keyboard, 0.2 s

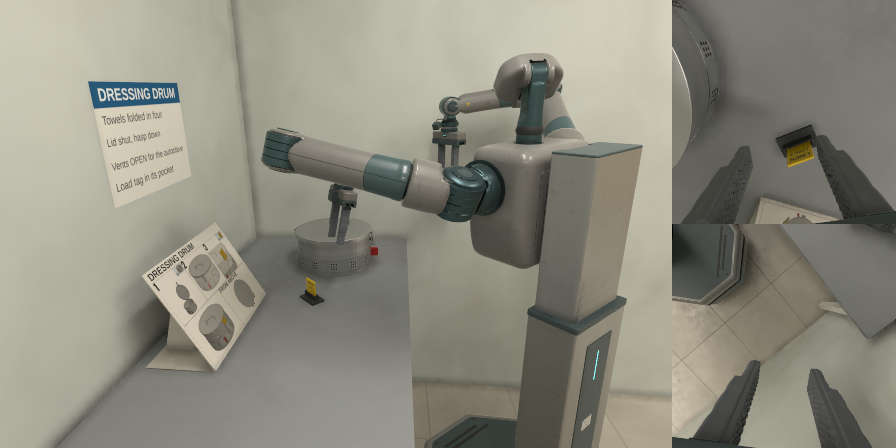R 426 335 1626, 0 100 0, -55 0 83, 50. L -20 466 1309, -19 98 -6, 36 2 -93, 67. Base. Camera 667, -1 31 95, 100 4 0

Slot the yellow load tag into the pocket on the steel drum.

L> a38 f16 s24 i3 q5 l7
